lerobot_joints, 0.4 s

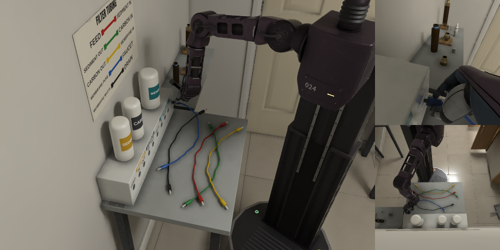R joints 17 85 -96 87 37 -49 -139, 100 -614 903, 30 -45 -84, -92 -37 -13, 5, tips 7 28 104, 13 53 105, 5 38 52, -9 36 47, -18 35 43. Torso joints 859. Base. Camera 984 239 1851, -56 -49 -67, -66 75 0
{"j1.pos": 17.4, "j2.pos": 85.0, "j3.pos": -96.4, "j4.pos": 87.2, "j5.pos": 37.2, "j6.pos": -49.4, "j7.pos": -139.0, "grip.pos": 6, "thumb_x.pos": 7.0, "thumb_y.pos": 27.8, "thumb_z.pos": 103.7, "index_x.pos": 12.9, "index_y.pos": 52.7, "index_z.pos": 105.2, "middle_x.pos": 5.3, "middle_y.pos": 37.7, "middle_z.pos": 52.2, "ring_x.pos": -8.9, "ring_y.pos": 35.8, "ring_z.pos": 46.7, "little_x.pos": -18.3, "little_y.pos": 35.0, "little_z.pos": 43.0, "t1.pos": 859.3, "forward.pos": 0.0, "left.pos": 0.0, "turn_left.pos": 0.0}

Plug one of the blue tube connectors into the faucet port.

{"j1.pos": 15.8, "j2.pos": 85.5, "j3.pos": -97.5, "j4.pos": 90.4, "j5.pos": 31.5, "j6.pos": -48.7, "j7.pos": -136.4, "grip.pos": 9, "thumb_x.pos": 7.8, "thumb_y.pos": 26.5, "thumb_z.pos": 103.6, "index_x.pos": 13.0, "index_y.pos": 54.3, "index_z.pos": 105.1, "middle_x.pos": 5.3, "middle_y.pos": 37.8, "middle_z.pos": 52.3, "ring_x.pos": -9.1, "ring_y.pos": 36.1, "ring_z.pos": 46.4, "little_x.pos": -18.0, "little_y.pos": 34.9, "little_z.pos": 43.1, "t1.pos": 859.3, "forward.pos": -0.2, "left.pos": 0.2, "turn_left.pos": 0.0}
